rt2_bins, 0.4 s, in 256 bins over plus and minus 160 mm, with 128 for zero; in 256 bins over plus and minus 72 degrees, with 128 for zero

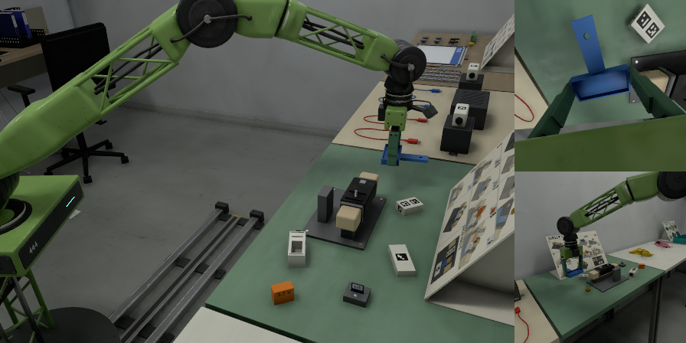R 1081 187 101, 1 0 -100, -27 -96 0, 91. Base. Camera 843 -870 648, -10 87 -49, 99 8 -6

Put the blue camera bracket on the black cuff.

0 65 72 148 128 128 123 56 128 128 128
